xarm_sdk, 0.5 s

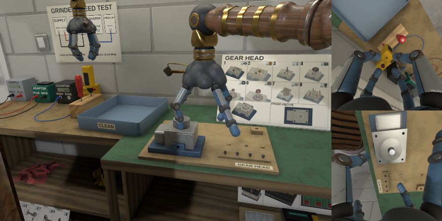R 529 -147 983, 1 0 -100, 76 -65 0, 120, tips 0 -76 179, 146 0 157, 0 63 179, -146 0 158. L 776 513 1131, 0 0 -100, -99 -16 0, 52, tips 0 36 179, 36 0 179, 0 -35 178, -35 0 179. Base. Camera -123 -333 1251, 85 41 -33, 42 -91 -4
right.set_servo_cartesian([529.1, -146.5, 982.9, 179.8, -0.2, 49.2])
right.set_gripper_position(520)
right.move_thumb(0.0, -75.9, 179.1)
right.move_index(146.1, 0.3, 157.5)
right.move_middle(-0.1, 63.2, 178.9)
right.move_ring(-145.6, 0.1, 158.0)
left.set_servo_cartesian([775.6, 513.1, 1131.0, -180.0, 0.0, -80.7])
left.set_gripper_position(225)
left.move_thumb(0.0, 36.1, 178.8)
left.move_index(36.0, 0.0, 179.0)
left.move_middle(0.1, -35.3, 178.4)
left.move_ring(-35.4, 0.0, 178.8)
base.move(0.0, 0.0, 0.0)

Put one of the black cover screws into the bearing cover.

right.set_servo_cartesian([526.9, -187.5, 968.7, 180.2, 0.0, 48.5])
right.set_gripper_position(342)
right.move_thumb(0.0, -54.9, 179.1)
right.move_index(146.4, 0.3, 157.4)
right.move_middle(0.0, 40.6, 171.9)
right.move_ring(-146.4, 0.1, 157.5)
left.set_servo_cartesian([775.6, 513.0, 1131.0, -180.0, 0.1, -80.7])
left.set_gripper_position(227)
left.move_index(35.6, 0.0, 178.3)
left.move_middle(0.1, -35.5, 178.5)
left.move_ring(-35.8, 0.0, 178.6)
